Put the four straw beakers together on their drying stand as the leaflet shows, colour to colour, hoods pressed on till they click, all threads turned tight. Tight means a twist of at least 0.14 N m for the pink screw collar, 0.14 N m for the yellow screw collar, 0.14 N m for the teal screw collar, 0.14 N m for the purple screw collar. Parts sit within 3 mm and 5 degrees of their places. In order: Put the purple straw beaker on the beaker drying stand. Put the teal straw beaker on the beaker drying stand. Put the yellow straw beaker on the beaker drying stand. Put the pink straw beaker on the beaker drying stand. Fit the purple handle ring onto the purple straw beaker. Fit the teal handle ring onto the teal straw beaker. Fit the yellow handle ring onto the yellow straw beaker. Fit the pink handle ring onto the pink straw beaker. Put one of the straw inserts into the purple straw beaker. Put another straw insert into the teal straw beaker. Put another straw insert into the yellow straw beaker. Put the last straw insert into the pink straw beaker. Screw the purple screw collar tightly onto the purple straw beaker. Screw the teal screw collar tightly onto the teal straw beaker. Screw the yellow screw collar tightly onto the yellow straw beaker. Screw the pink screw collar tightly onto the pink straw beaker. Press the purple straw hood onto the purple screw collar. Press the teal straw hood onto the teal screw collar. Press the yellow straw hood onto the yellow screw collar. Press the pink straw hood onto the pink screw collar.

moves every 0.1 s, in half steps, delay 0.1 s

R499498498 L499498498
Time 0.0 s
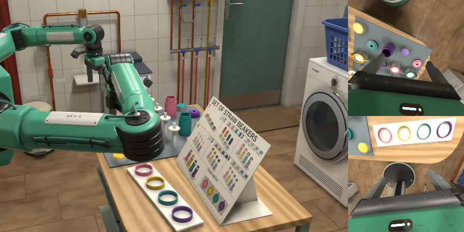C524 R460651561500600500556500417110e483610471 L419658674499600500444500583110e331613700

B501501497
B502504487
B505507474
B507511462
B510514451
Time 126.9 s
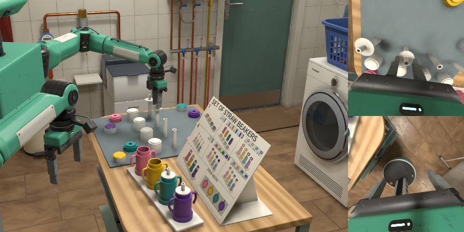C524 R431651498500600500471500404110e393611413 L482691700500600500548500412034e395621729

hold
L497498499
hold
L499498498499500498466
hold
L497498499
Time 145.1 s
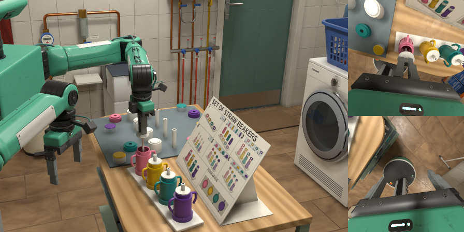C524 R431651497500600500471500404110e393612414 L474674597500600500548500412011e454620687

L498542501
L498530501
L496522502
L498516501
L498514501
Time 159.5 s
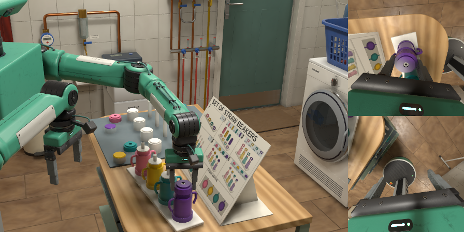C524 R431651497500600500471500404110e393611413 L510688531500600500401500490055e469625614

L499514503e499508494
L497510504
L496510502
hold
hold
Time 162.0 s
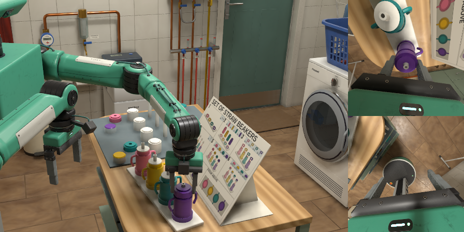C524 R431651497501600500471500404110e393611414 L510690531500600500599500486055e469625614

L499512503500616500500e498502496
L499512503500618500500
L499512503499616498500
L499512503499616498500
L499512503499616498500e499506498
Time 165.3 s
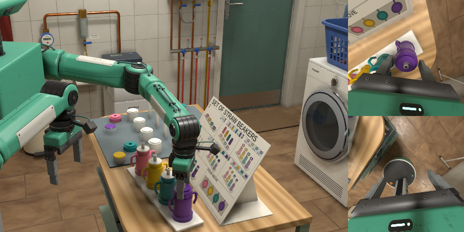C524 R431651497500600500471500404110e393610413 L510689531500600500498500400068e469625614

L499486503500380500500e498498496
L497486504500378500500e500494496
L497490504500380500500e498500496
L497492504498378501500e500504496
L496496502498380501500e501500493
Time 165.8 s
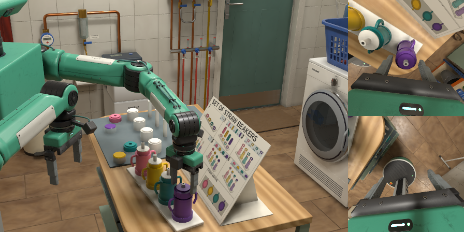C524 R431651497500600500471500404110e393610413 L510686531500600500587500451068e469624614

L496500502500378500500
L498498501500380500500
L498496501498380501500e499504494
L497498504498380501500
L497498504500378500500
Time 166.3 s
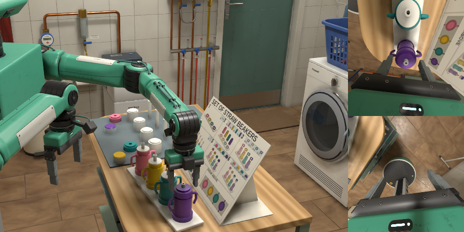C524 R431651497500600500471500404110e393610413 L510686531500600500584500555068e469624615

L496500502500380500500e499500494
L498498501498380501500
L499496503498380501500
L497498504498378501500e501502493
L496498502500392500500
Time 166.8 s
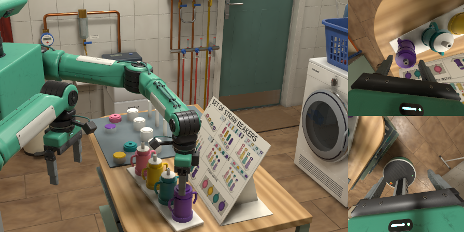C524 R431651497501600500471500404110e393611414 L510686531500600500491500600068e469625615

L498496501500408500500
L496500502500440500500
hold
hold
L499496503
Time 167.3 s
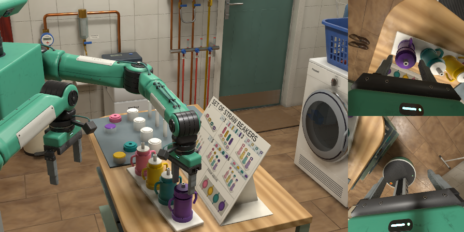C524 R431651497500600500471500404110e393611414 L510687531500600500439500579068e469625614

L499496503500500500460
L498496501500500500460
L496498502500500500460
L496498502500500500490
L497498504498500501490
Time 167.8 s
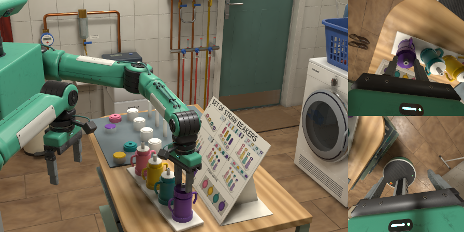C524 R431651497500600500471500404110e393611414 L510686531500600500439500579042e469625614

L499506503498500501490
L499514503
L498524501
L499530503
L499532503500512500500
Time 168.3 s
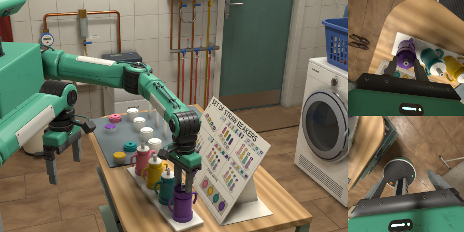C524 R431651497501600500471500404110e393611414 L510687531500600500439500579040e469626614

L499528503500530500490
L499528503500556500490e498512496
L499528503500580500490e498510496
L499528503500600500500e498510496
L499528503500610500500e498514496
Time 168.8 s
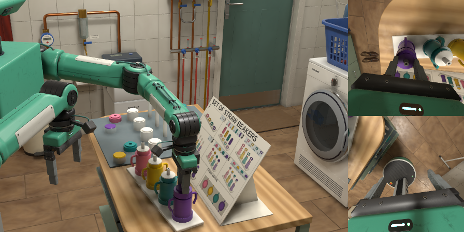C524 R431651497501600500471500404110e393611414 L510687530500600500479500598040e468626613

L499528503500618500500e498514496
L499528503500622500500e498514496
L499528503499622498500e501508497
L499528503499618498500
L500528504500620500500
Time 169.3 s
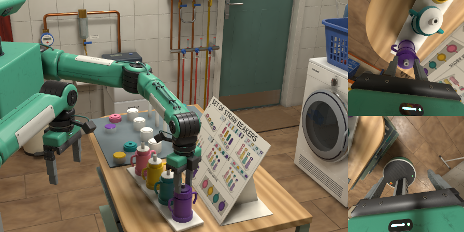C524 R431651497501600500471500404110e393611414 L510688530500600500575500567040e468625613

L500528504500620500500
L500528504501620497500e499512498
L500528504501618497500e499508498
L500528504500620500500e499506498
L500528504500618500500
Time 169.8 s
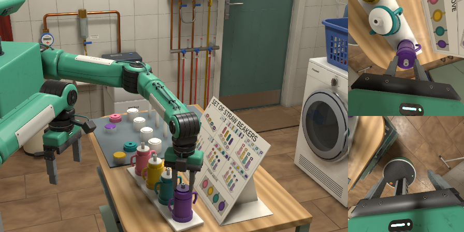C524 R431651497501600500471500404110e393611414 L510688530500600500595500468040e468625613

L500528504501608497500
L500528504501590497500
L500528504499566498500
L500528504500542500500
L502528504500528500500e497506499
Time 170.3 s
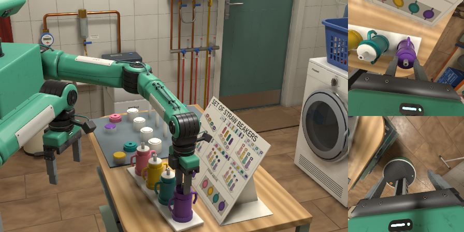C524 R431651497501600500471500404110e393611414 L510688530500600500542500409040e469625613

L502528504499524498500e499510498
L500528504499520498500e500514500
L499528503499514498500e500514500
L501500502500500500500
hold
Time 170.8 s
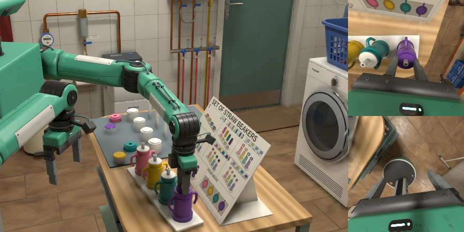C524 R431651497501600500471500404110e393611414 L510688530500600500531501405040e469624613

hold
hold
hold
hold
L499502503499500498536
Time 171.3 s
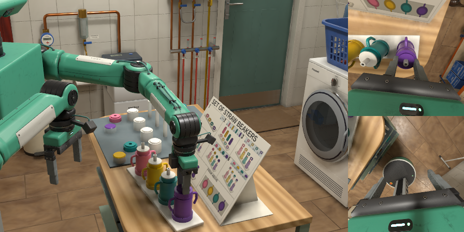C524 R431651497501600500471500404110e393611414 L510688530499600501532501405040e469624613

hold
hold
L498500501
hold
L497488504
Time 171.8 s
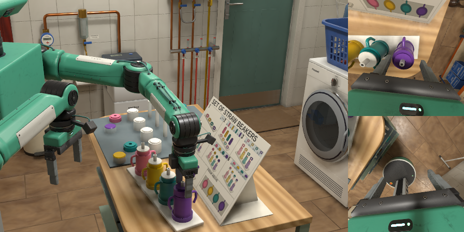C524 R431651497500600500471500404110e393611413 L511688530500600500532500405076e469624614

L497470506500498500500
L490452519500494500500
L480438538500488500500
L469442562500478500500
L459456585500468500500
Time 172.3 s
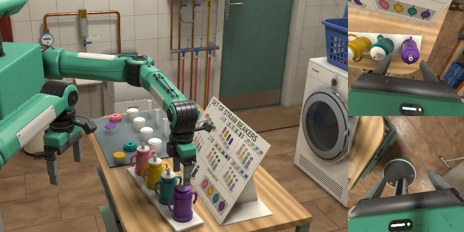C524 R431651497500600500471500404110e393611414 L507677537500600501540500408076e470618623

L452474598498460501500e503486607
L450486602498454501500e496490611
L450496602501450502500e488494606
L449504604501444502500
L450508602501440502500
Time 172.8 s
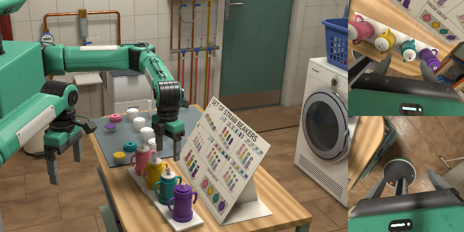C524 R431651497500600500471500404110e392610413 L497673560501600500570499429076e469616647

L449510604501434502500
L448516602501430502500
L450518602501428502500e463506597
L450520602501428502500e457504593
L452520601500428500500
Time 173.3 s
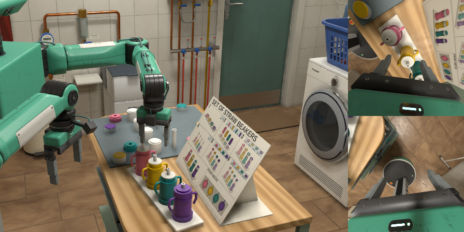C524 R431651497500600500471500404110e392610413 L483677588501600501599499488076e459617678

L452524601500430500500
L452524601500432500500
L451524599501436502500
L451526599499440503500
L454528597500446500500e419506582
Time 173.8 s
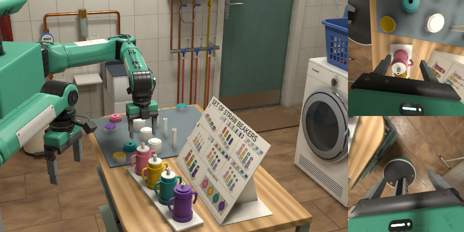C524 R431651497500600500471500404110e392611413 L472683611500600501591499541076e446621698

L452530596500452500500
L452534593500458500500
L455540590500462500500
L463544579501470502500
L470548563501476502500
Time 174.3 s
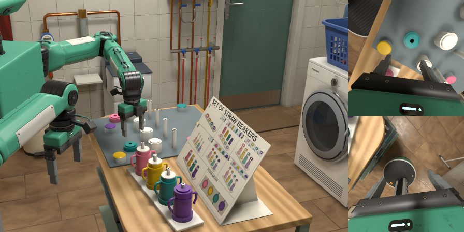C524 R431651497500600500471500404110e392610413 L460692636501600501568499573076e423623717

L479546541500486500500
L488534520500494500500
L495520507500498500500
hold
hold
